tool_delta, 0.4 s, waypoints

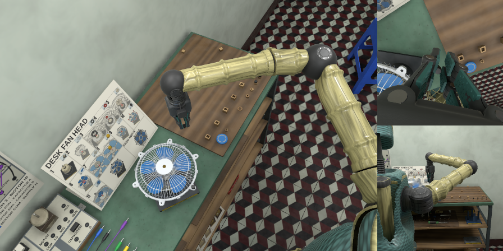R -132 1026 644, 1 100 1, 95 -1 31, 12. Base. Camera 1201, -9 85 52, 99 11 0

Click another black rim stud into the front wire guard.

R477445485500499541488 B500500500
